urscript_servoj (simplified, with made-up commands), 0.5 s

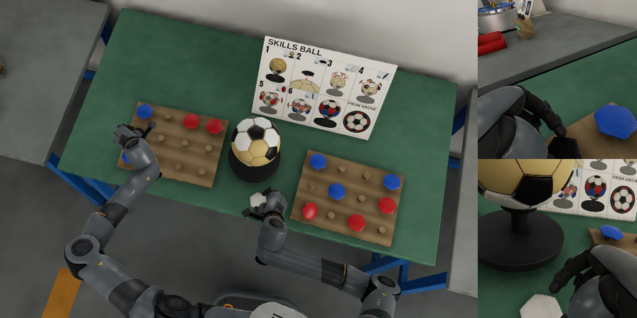R joints 29 27 -69 114 -3 -87 117, 482 43 819, 16 39 -91, 88 -48 -5, 24, tips 16 19 124, 26 74 125, 6 44 75, -13 40 67. L joints 34 71 -57 85 30 -55 129, 657 498 828, 42 -14 -90, -26 -97 3, 17, tips 17 -23 123, 26 -69 125, 6 -44 75, -13 -40 66. Torso joints 630. Base. Camera 103 66 2334, 32 5 -95, 14 -99 0
right: servoj([0.5142, 0.4781, -1.2002, 1.9893, -0.0555, -1.5115, 2.0494])
right: rq_move(192)
right: set_thumb([0.016, 0.019, 0.124])
right: set_index([0.026, 0.074, 0.125])
right: set_middle([0.006, 0.044, 0.075])
right: set_ring([-0.013, 0.040, 0.067])
left: servoj([0.6015, 1.2455, -0.9955, 1.4859, 0.5316, -0.9620, 2.2515])
left: rq_move(209)
left: set_thumb([0.017, -0.023, 0.123])
left: set_index([0.026, -0.069, 0.125])
left: set_middle([0.006, -0.044, 0.075])
left: set_ring([-0.013, -0.040, 0.066])
set_torso([0.630])
set_base([0.000, 0.000, 0.0000])

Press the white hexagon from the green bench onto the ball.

right: servoj([0.5148, 0.4773, -1.2001, 1.9882, -0.0550, -1.5116, 2.0492])
right: rq_move(193)
left: servoj([0.6011, 1.2438, -0.9963, 1.4830, 0.5308, -0.9604, 2.2514])
left: rq_move(255)
left: set_thumb([0.017, -0.034, 0.121])
left: set_index([0.024, -0.058, 0.123])
left: set_middle([0.006, -0.044, 0.072])
left: set_ring([-0.013, -0.040, 0.063])
set_base([0.000, 0.000, -0.0002])
